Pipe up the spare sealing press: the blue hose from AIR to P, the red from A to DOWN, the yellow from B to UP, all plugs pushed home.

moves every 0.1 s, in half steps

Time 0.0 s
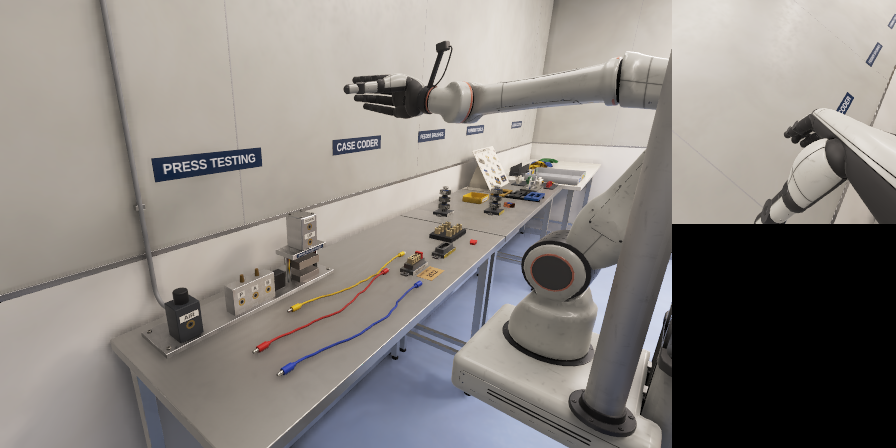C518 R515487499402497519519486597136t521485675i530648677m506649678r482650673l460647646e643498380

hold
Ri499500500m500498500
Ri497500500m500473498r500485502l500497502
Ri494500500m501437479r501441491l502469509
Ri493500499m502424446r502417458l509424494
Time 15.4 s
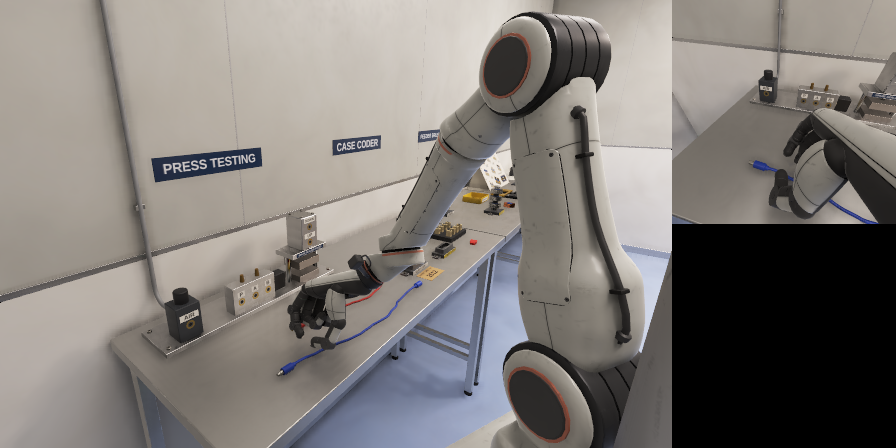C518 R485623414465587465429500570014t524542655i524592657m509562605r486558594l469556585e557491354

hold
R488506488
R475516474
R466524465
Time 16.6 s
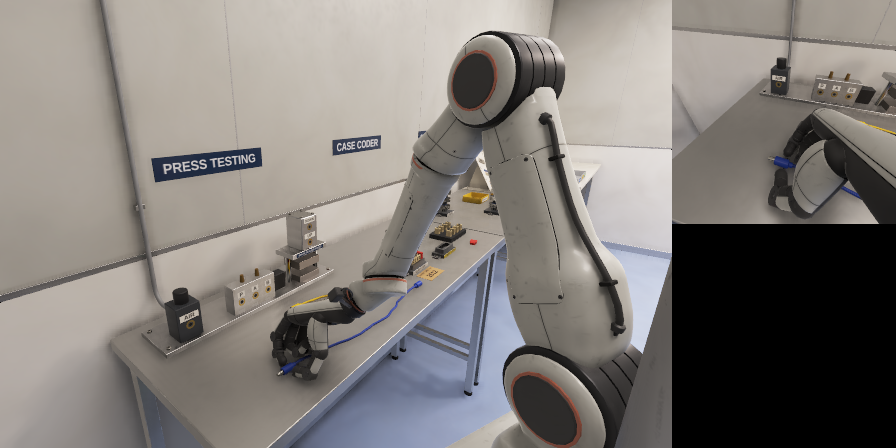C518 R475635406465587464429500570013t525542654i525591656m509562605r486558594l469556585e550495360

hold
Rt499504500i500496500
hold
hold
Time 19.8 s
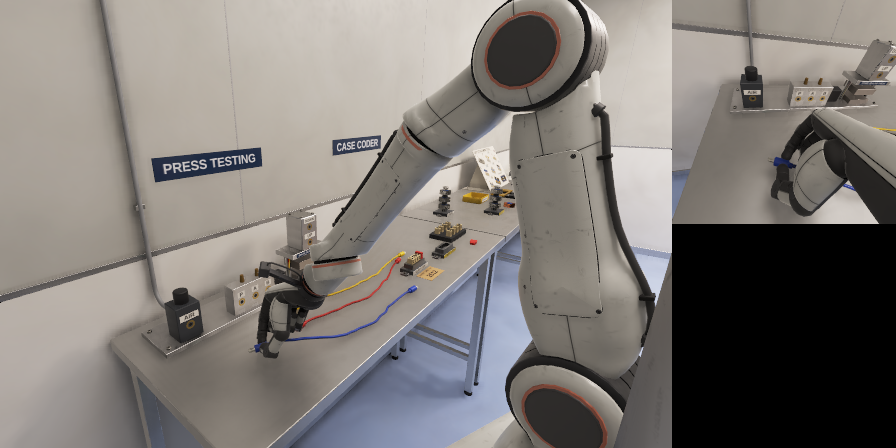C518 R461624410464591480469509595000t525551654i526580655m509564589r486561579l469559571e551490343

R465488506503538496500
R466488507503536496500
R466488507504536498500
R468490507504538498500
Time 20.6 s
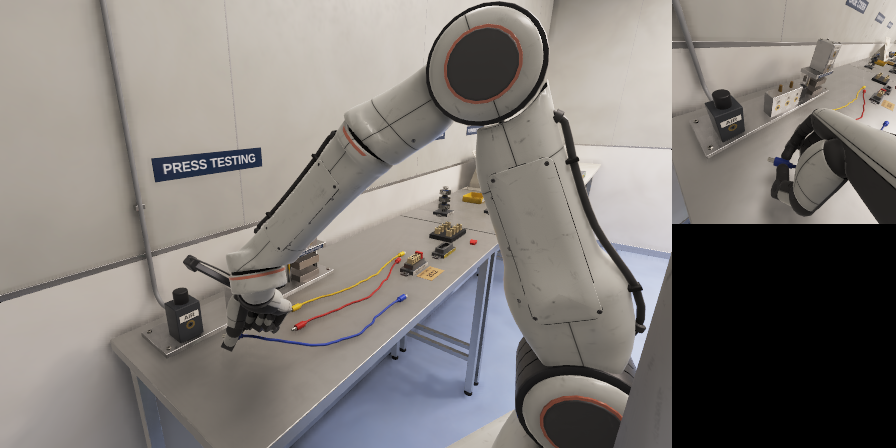C518 R446620414461592505525505597000t525551654i526580655m509564589r486561579l469559571e537493342

R469494506506536504500
R469496506507536505500
R467498509507536505500
R466500512507534505500
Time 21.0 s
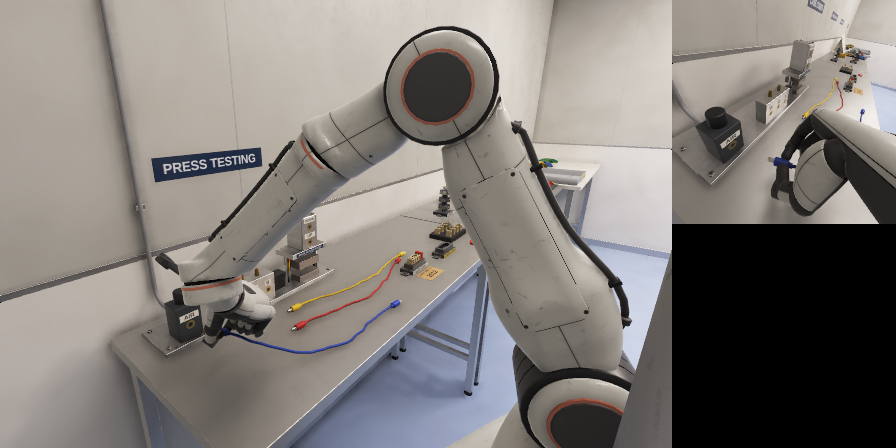C518 R439619417462590520550502587000t525551654i526580655m509564589r486561579l469559571e526498343

R463506515507532505500
R460512519507528505500
R460516523504520505500
R466520525502510504500
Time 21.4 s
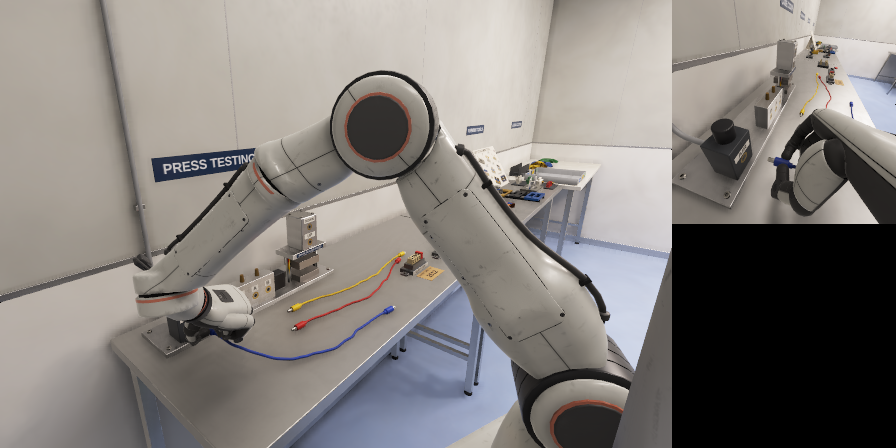C518 R430622421465588532567500574000t525551654i526580655m509564589r486561579l469559571e514507346

R479516521
hold
hold
Rt504525486i505477486
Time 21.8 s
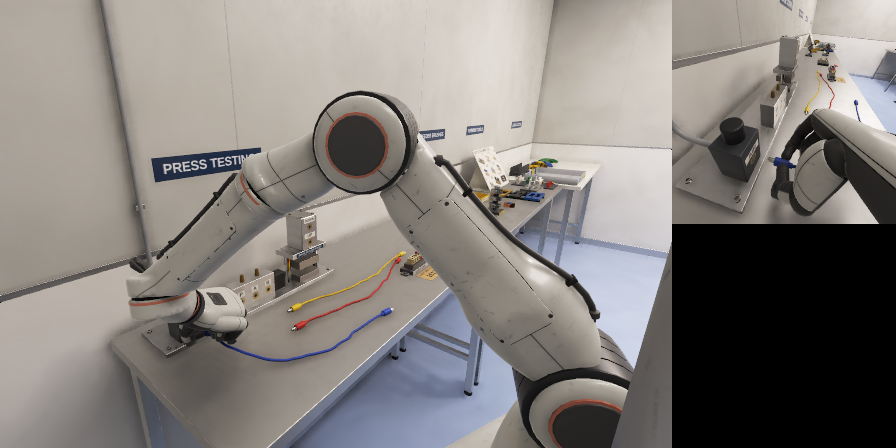C518 R427624424464588532568500574000t525551654i526580655m509564589r486561579l469559571e510510347

Rt503521489i504480489m500500498r499501499l500501499
R493498503t502517491i503484491m500501497r499502497l500501498
R477500511501500502500t502513494i502488494
R471500514t502512495i502489495m501500500r500500499l501500500
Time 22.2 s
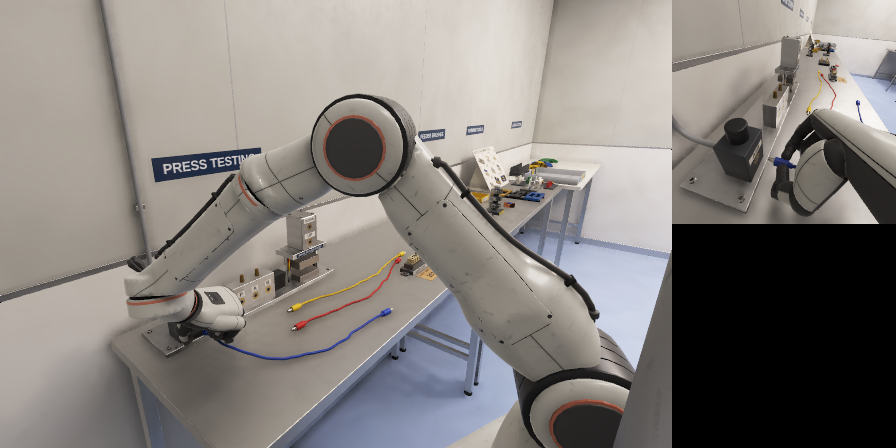C518 R425624425464587533568501574001t525550654i526580656m509565586r485562577l468560570e509512348

R479500512t502512494m500499502r500500501l501499502
R487496510
R491498509
R492498506i502489494m500500501r500499501
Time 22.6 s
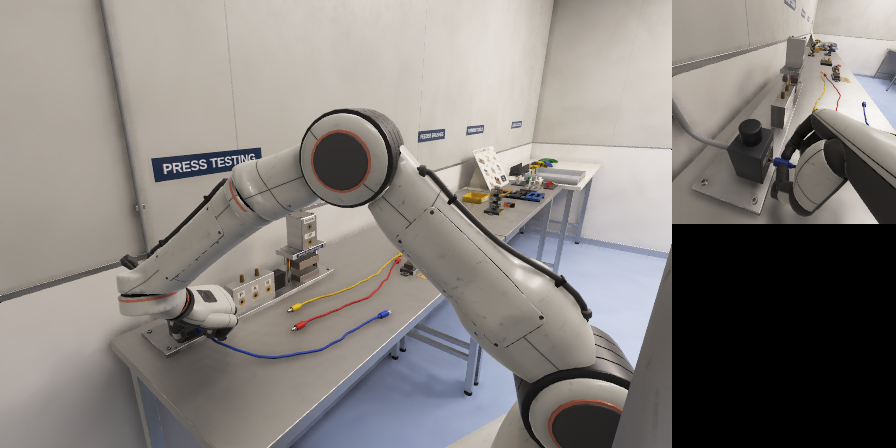C518 R421625428464587533568501574001t525550654i526580656m509564588r486562578l468560571e506515349

Rt502513494i503487493
Rt502516492i503485491
Rt503519490i504482489
R497496499t503522489i504480488
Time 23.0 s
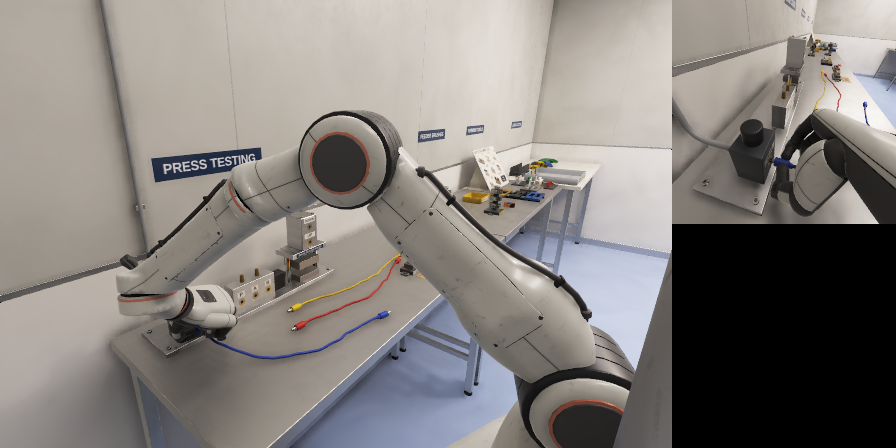C518 R420625428464587533568501573000t525551654i526580656m509564589r486561579l468559572e506515350

Rt504526486i505476485
R493496503t504527485i505475484
R486496507
R482496509i505475484
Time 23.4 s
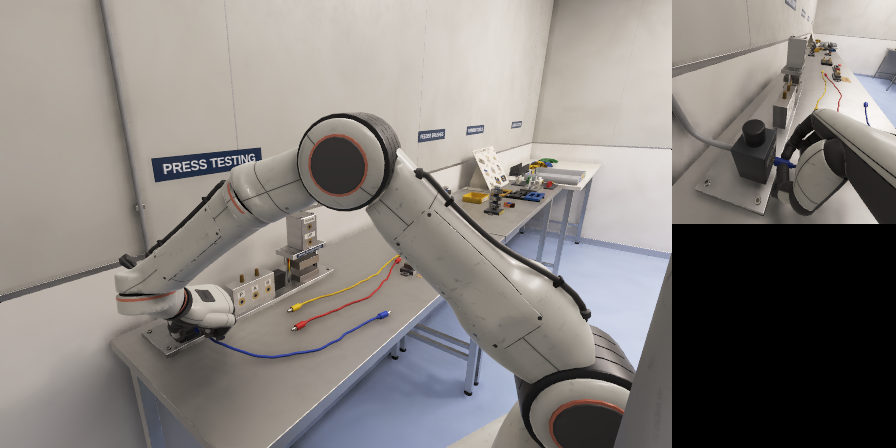C518 R420625429464587533568501573000t525551654i527580656m509564589r486561579l468559572e505516350

R480496509
R478494510
R477494511
R483496506
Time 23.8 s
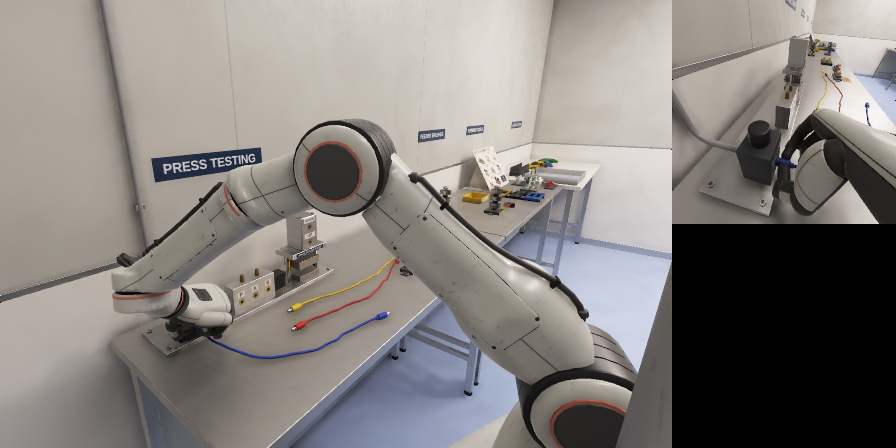C518 R418625430464587533569501573000t523552653i526581656m509564589r486561579l468559572e504517351

R483496506
R483496506502498499500
hold
hold
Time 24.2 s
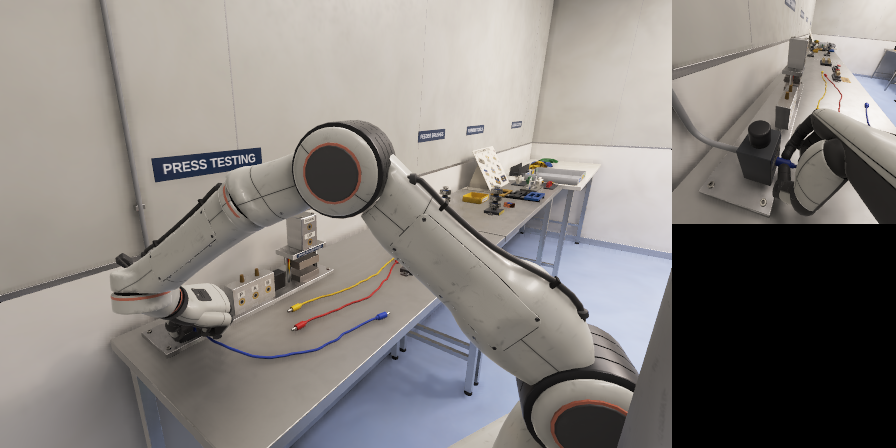C518 R418625430464587534569500572000t523552653i526581656m509564589r486561579l468559572e504518351

R492496502
R499496498
R503496496500498500500
R504496494
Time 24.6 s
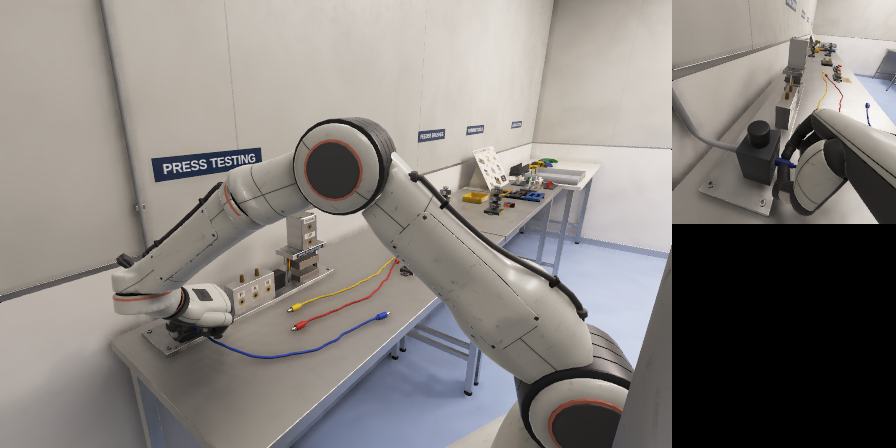C518 R418625430464587533568500573000t524552654i526580656m509564589r486561579l468559572e505517350

R504496494
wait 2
Rt502514493i503486492
Rt499500500i500499500
R503496496t500499500i500501500
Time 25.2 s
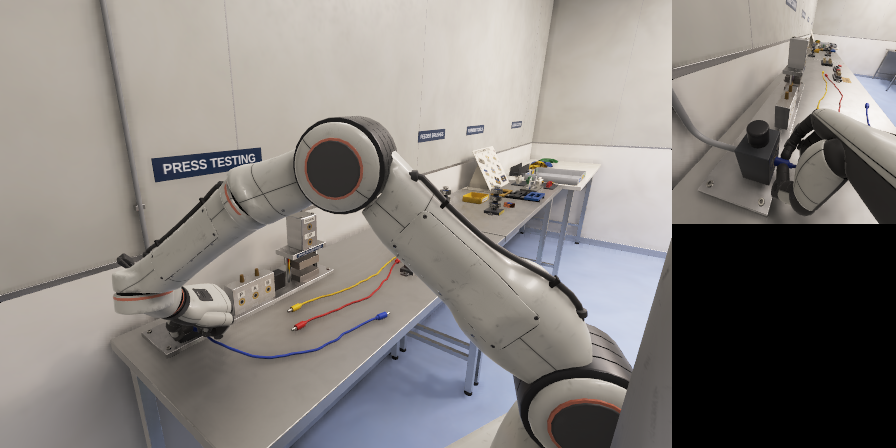C518 R419625429464587533568500573000t525551654i527581656m509564589r486561579l468559572e505516350

R501498497t500498500i499501500
Rt500498499i500501499
Rt500497499i500502499
Rt500494500i499507499m500498506r500498505l501498505
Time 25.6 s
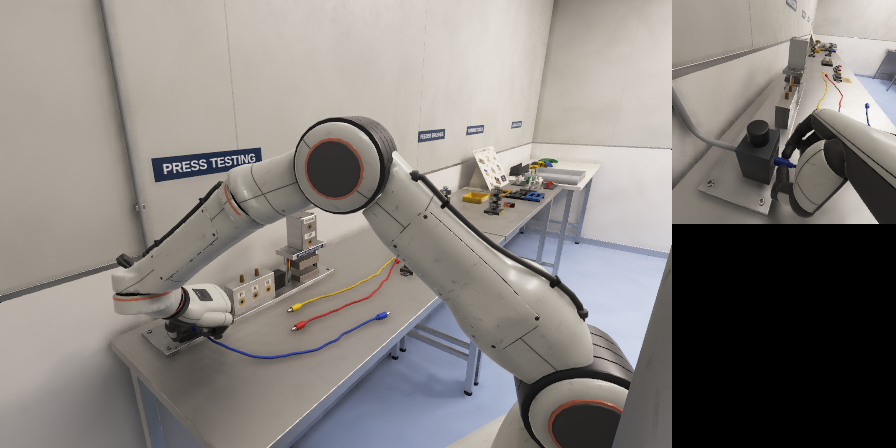C518 R418625429464587533568500573004t525548654i526584656m509564589r486561579l468559572e505516350

Ri498507500m500497510l501498504
Rt500497501m500497511r500498510l501497508
Ri500501501m500500509r500498507l501499504
Ri500499500m500501506r500500505
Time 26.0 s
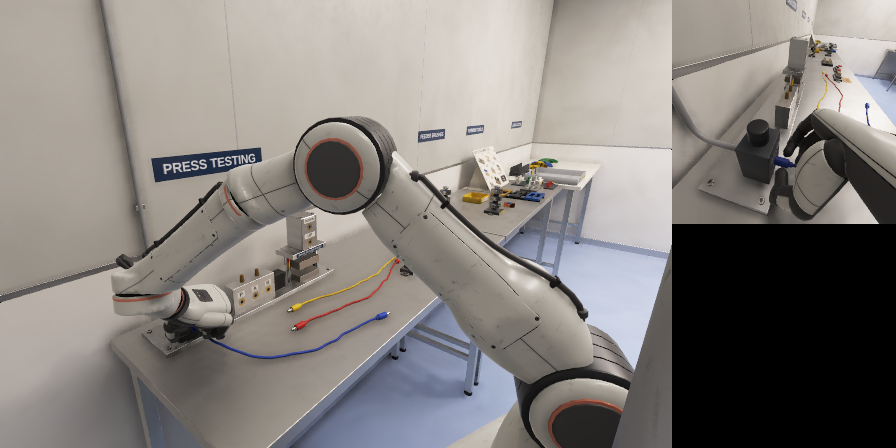C518 R418625429464587533568500573011t525544654i525591657m509561601r486558589l469556579e505516350

Rm500500503r500500503l501500502
Rm500500502r500500503
Rl500500502
R510494493r500499502l500500503
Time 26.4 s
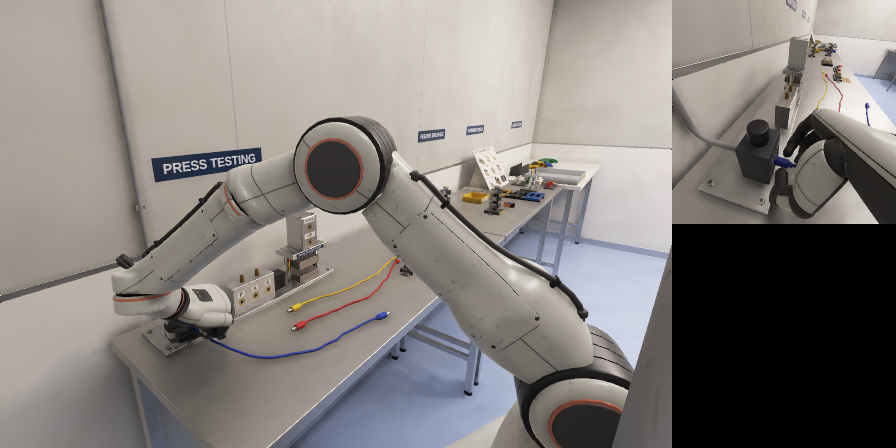C518 R418625429464587533568500573011t525544654i525590656m509561605r486558592l470556582e505516350

R519488484
R527474478
R531458481500502500500
R543454488498510501500
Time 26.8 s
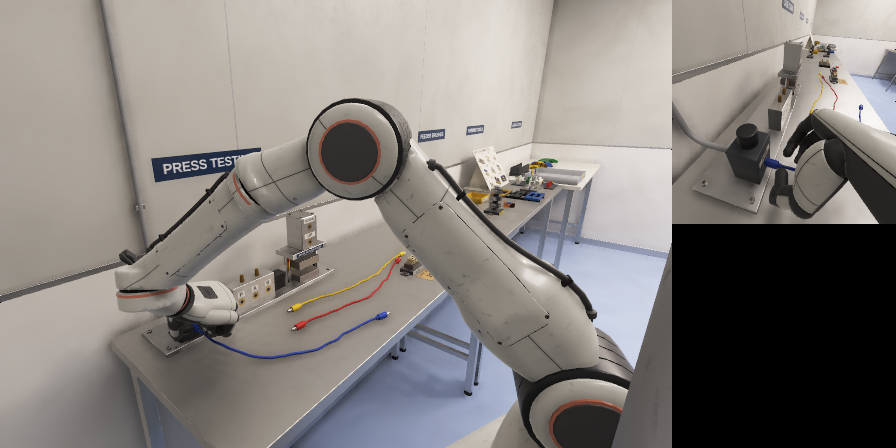C518 R422621426464587534568500573011t525544654i525590656m509561605r486557594l469556584e510511347

R562468499497522499500
R576486510497532499500
R578498516497536499500
R579506518497538499500
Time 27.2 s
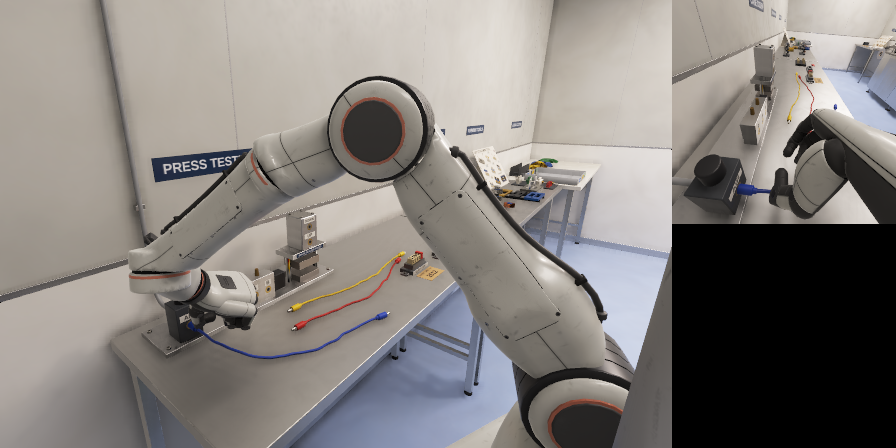C518 R436615427469587538580502560011t525544654i525590656m509561605r486557594l469556584e514507348

R579508518497538499500
R579506518497538499500
R575506517497538499500
R572506517499538498500
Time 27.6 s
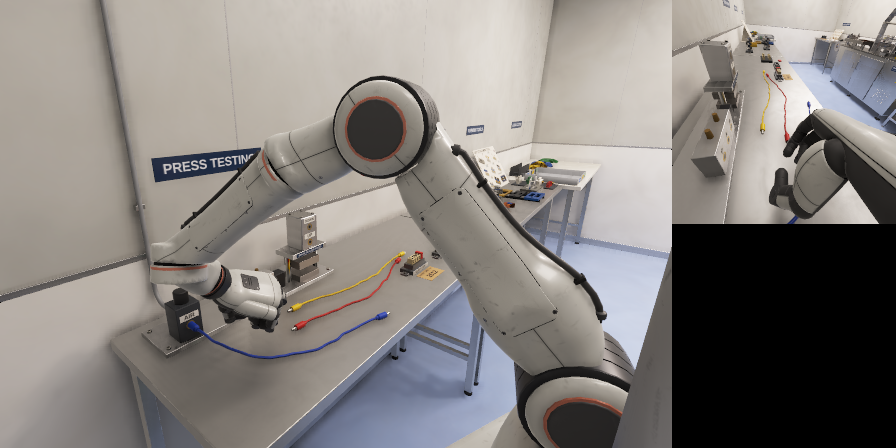C518 R455617431482588544594503533011t525544654i525590656m509561605r486557594l469556584e516507351

R572506517499538498500
R572506517499538498500
R570506517501538497500
R568506516502538499500
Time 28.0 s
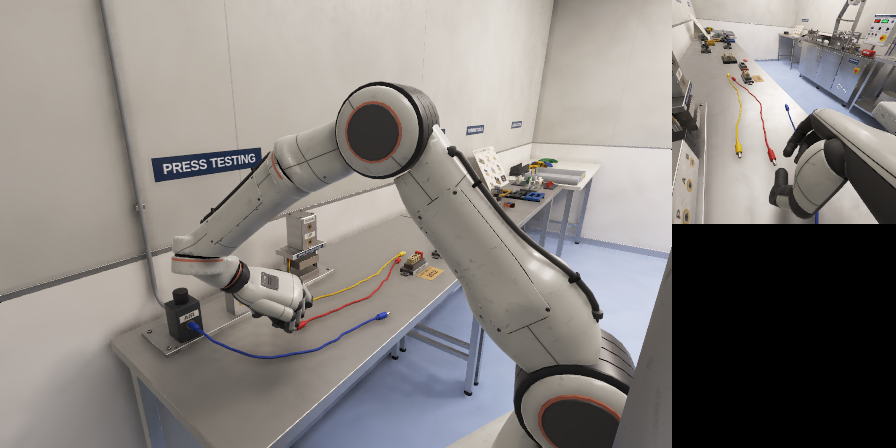C518 R470618434495588547600502506011t525544654i525590656m509561605r486557594l469556584e517508355

R568506516500538500500
R565506516499536498500
R563506516501536497500
R561504515501536497500
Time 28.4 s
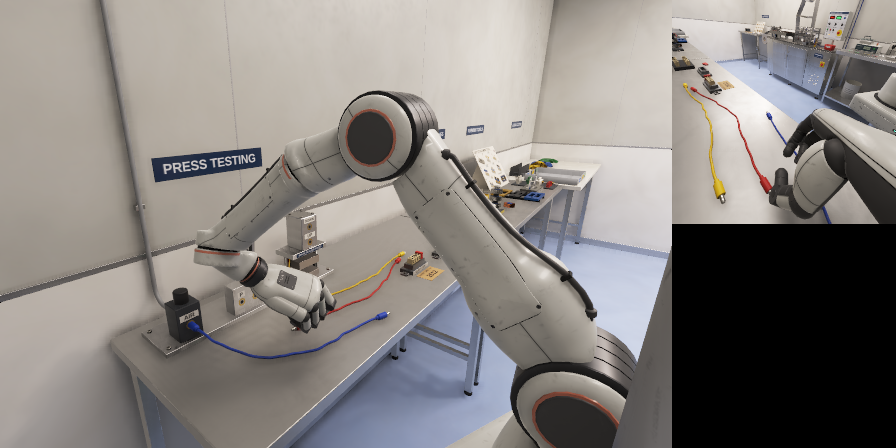C518 R485620438509588547598502478011t525544654i525590656m509561605r486557594l469556584e518510361

R562504515501538497500
R561504515502538499500
R561506515502536499500
R561504515502536499500
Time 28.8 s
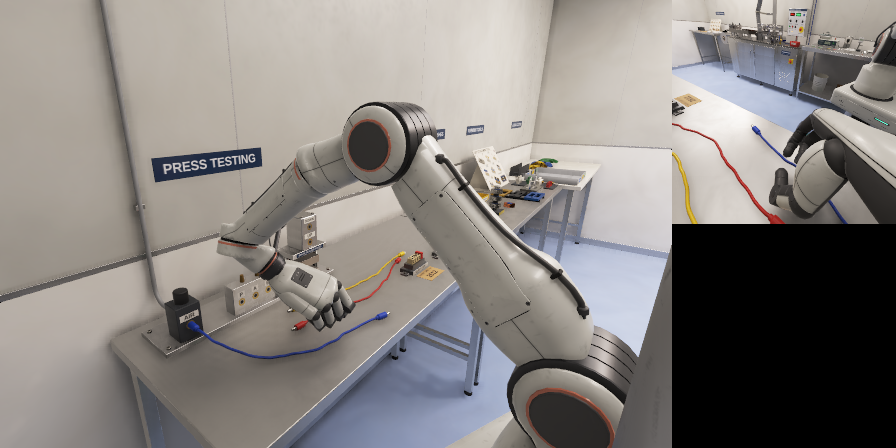C518 R498621441523588543588501452011t525544654i525590656m509561605r486557594l469556584e519513368

R558504514499536498500
R558504514499536498500
R557504517502536499500
R553504514502534499500
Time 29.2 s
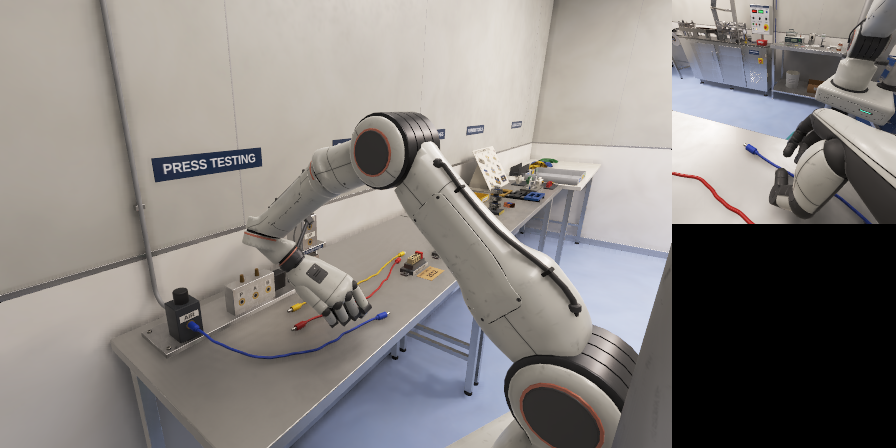C518 R511622444534587535571501430011t525544654i525590656m509561605r486557594l469556584e523516376

R548504513502530499500
R541502511502526499500
R536502510499522498500
R525500506499516498500
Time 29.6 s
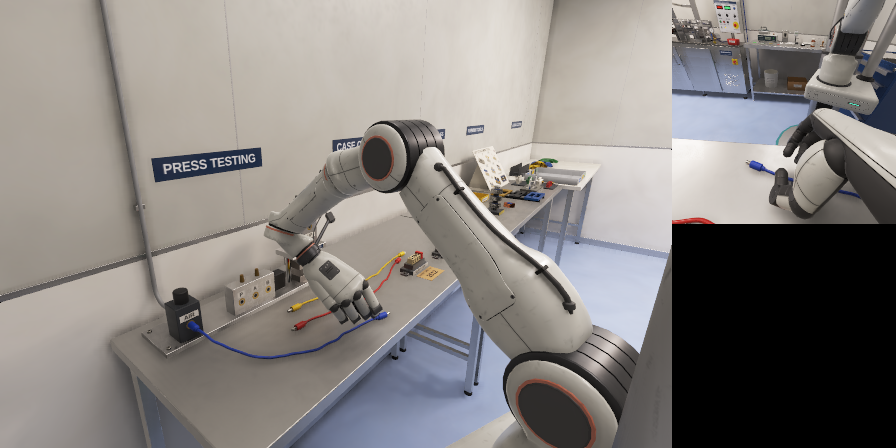C518 R520623446541587528555500417011t525544654i525590656m509561605r486557594l469556584e526519382

hold
R504498498502502499500
hold
hold
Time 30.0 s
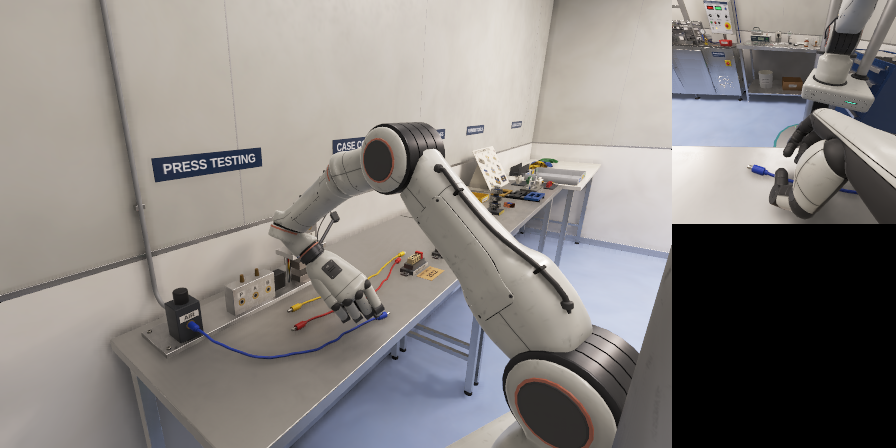C518 R522623447543586527552500415011t525544654i525590656m509561605r486557594l469556584e526519383

R516508510t500498500i500501500
R531516523
R539522530i500501500
R539526530
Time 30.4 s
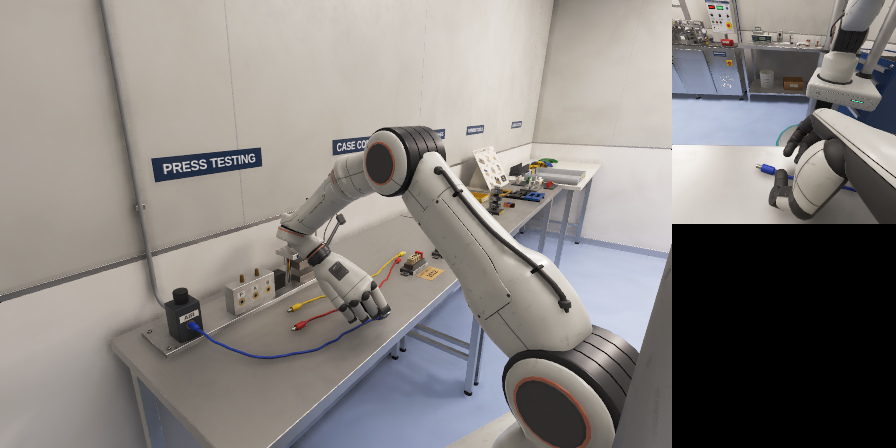C518 R527627451543586526552500415013t524542654i525591657m509561605r486557594l469556584e528521386

R529532524
R518536514500498500500
R509532505
R504526498
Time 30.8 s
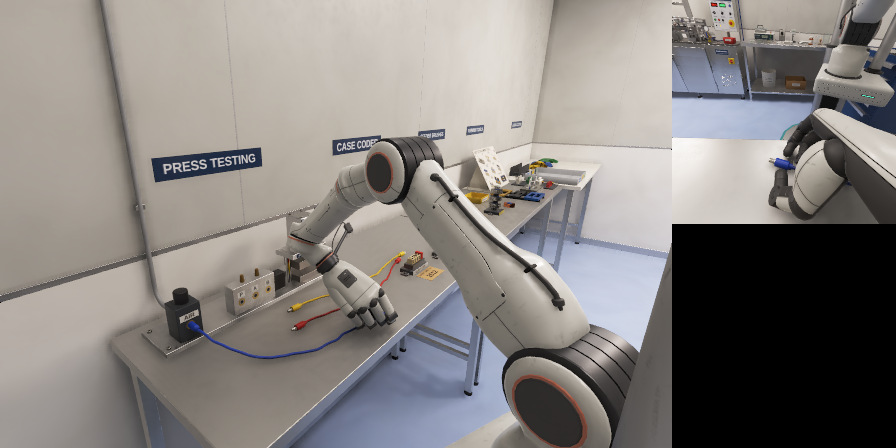C518 R531634455543586526553500415013t525542654i525591657m509561605r486557594l469556584e528525390

R501512497501500502500
hold
hold
Rt499505500i500496501
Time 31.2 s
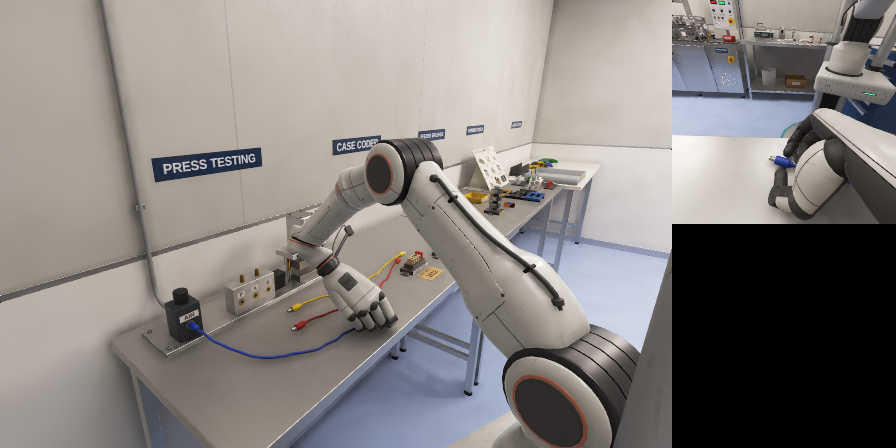C518 R531635454542587527553500415013t525542654i525590656m509561605r486557594l469556584e528525390

hold
Ri500496501
Rt499503501i500496501
Ri500496501
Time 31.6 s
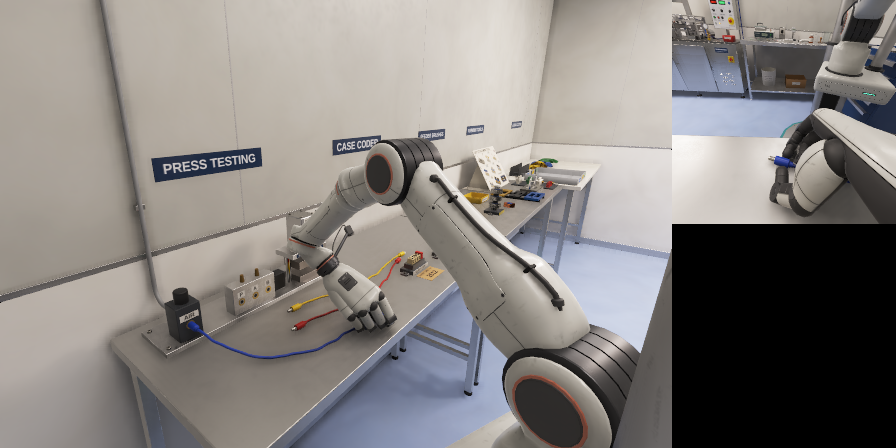C518 R531635454542587527553500415005t525547654i525585656m509561605r486557594l469556584e528525390

Ri500496501
Rt499503500i500495500
Rt499504500i500495500
Rt500504498i501496498
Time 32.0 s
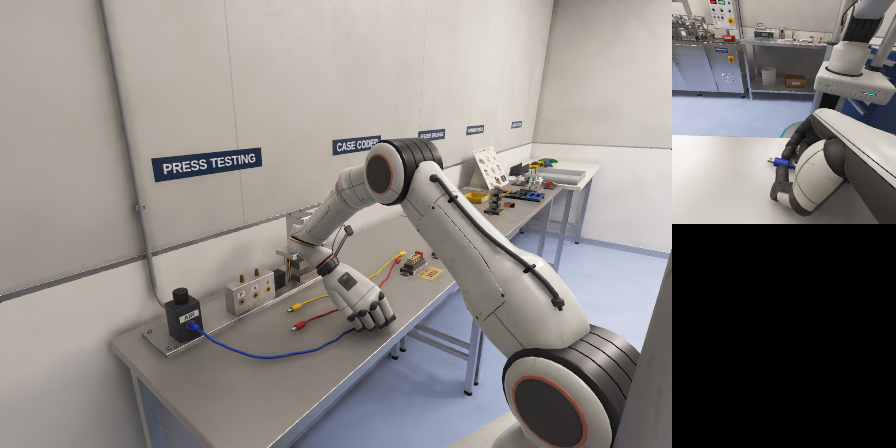C518 R531635454542587527553501415001t525549655i526581657m509561605r486557594l469556584e528525390

Rt501515493i503486492m500500497r500501497l501500498
Rt503524486i505477485m500500495r500500496l501501496
Rt503527485i505475484r500500496
Rt503528485i505475484m500500495r500500496l501501496
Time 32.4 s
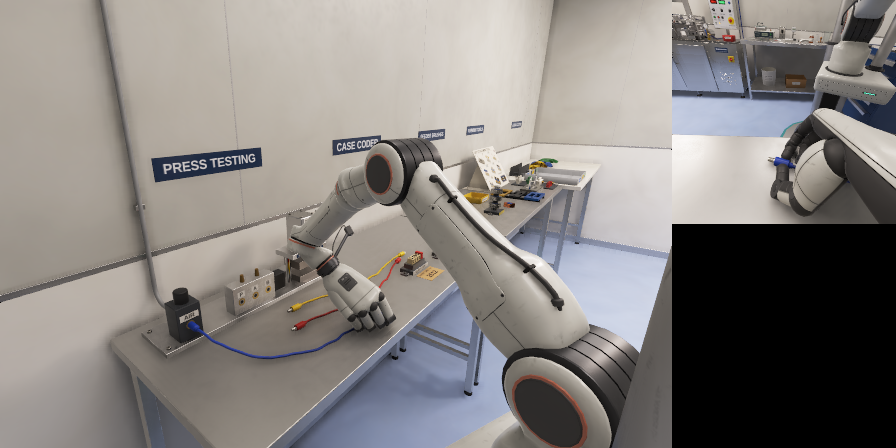C518 R531636455542587527553501415000t526551653i526580655m509562600r486557589l470557580e528525390

Rm500500496r500500496l501501497
Rm500500496r500501496l500501497
Rm500500496r500501496l500501497
Rm500500496r500501496l500501497
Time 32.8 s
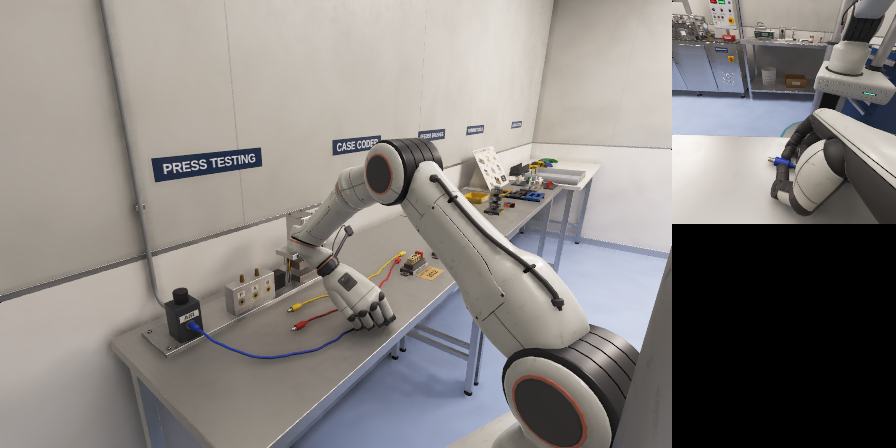C518 R531636455542587527553501415000t525551653i526580655m509562594r486558584l470558576e528525390

R501494497m500500496r499501496l500501497
R501480497m500501496r499501497l500501497
R496466497500494500500t503525486i505476485r499501497
R487462495499486498500t502521489i504479488m500501497r500501497l500501497
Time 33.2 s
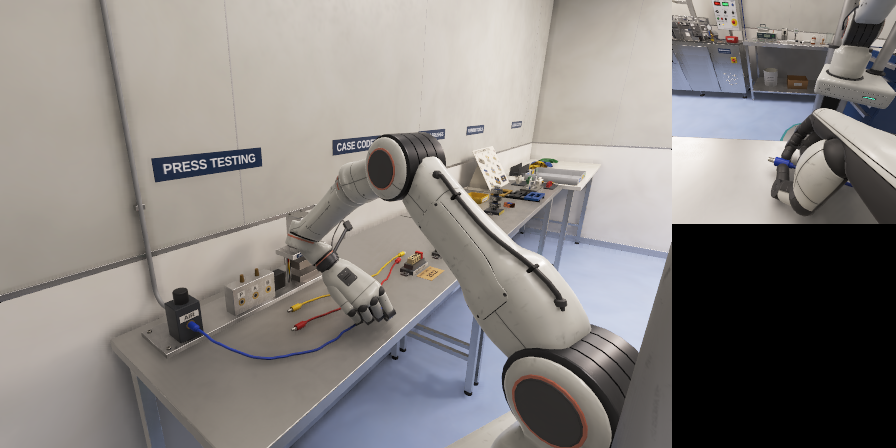C518 R530631454541587528556500417000t525551654i526580655m509563590r486559580l469560573e529523388

R476468492499478498500t502517491i503483491m500501496r500501497
R470476492501472497500t501513494i502487494m500501497r500502498l500501498
R464482490501466497500m500502499
R462488489499464498500t502515493i503485492m500501501r499502500l500499501
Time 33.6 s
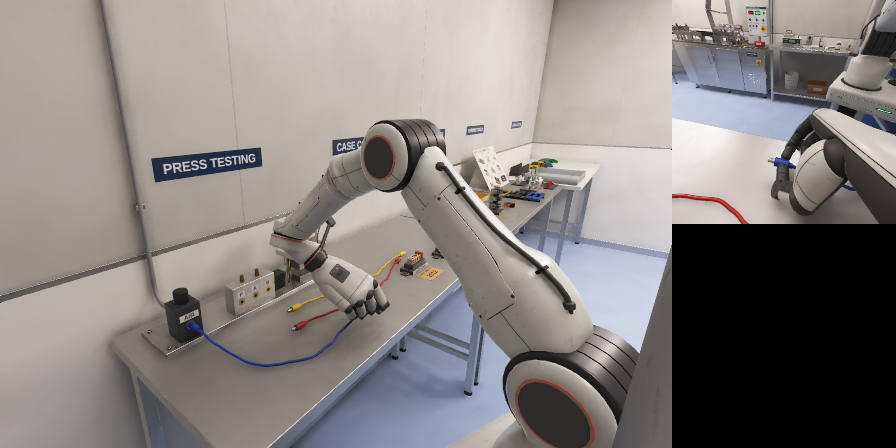C518 R523626453535586537573499431000t525551654i526580656m509564587r486561578l468561570e526518381

R460492490500464500500t502518491i503482490m500500502
R458494491500464500500t503521489i505480488r500501501l501499501
R457494489499464498500t503524487i500477485
R457494489499462498500t506527484i497477485l501500501
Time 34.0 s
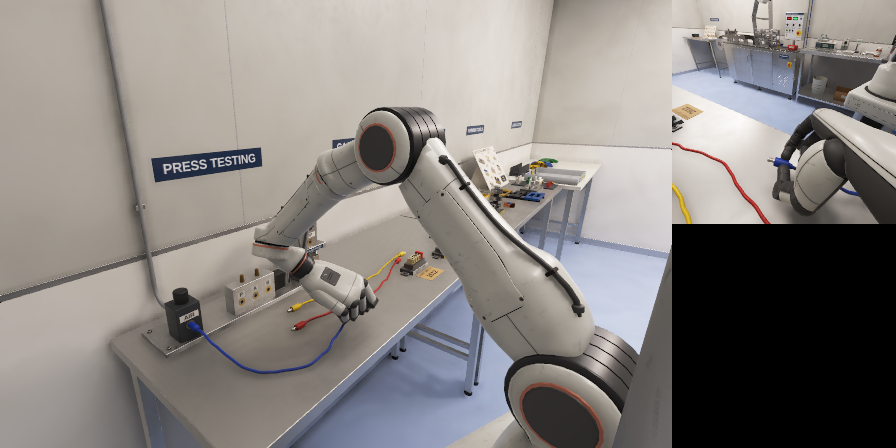C518 R513626452525586544589498454000t523551654i527579656m509564588r486562579l469560572e524514374

R457494489500462500500
R458492491498464501500i504476484
R455492490498464501500t506528484i504475483
R455494490498462501500
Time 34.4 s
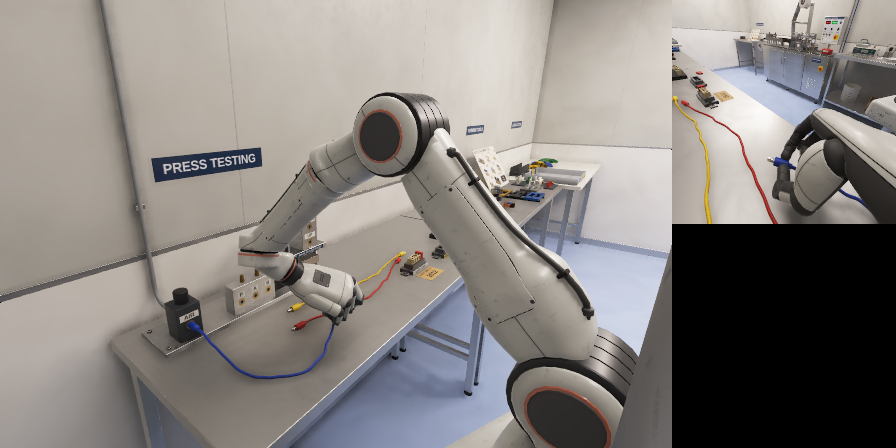C518 R502624450512587549598498480000t523551654i527579656m509564588r486562579l469560572e523510367

R456494492500462500500t506524487i504478486l500500499
R455492490498462501500t506522488i504480488
R454492491499464503500t506525486i504477486l501500500
R454492491499464503500t506528484i506475484
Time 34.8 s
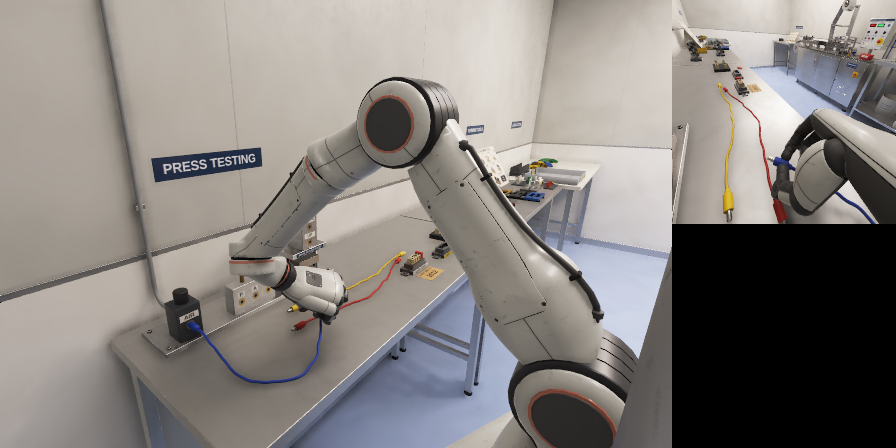C518 R491623449497587549600498509000t525551654i526579656m509564588r486562579l468560571e524506361

R451492490501462502500t505526485i505477484
R452492492500462500500i505476484
R447492492498462501500t505524487i505479486
R447492492499462503500t505526485i505476484
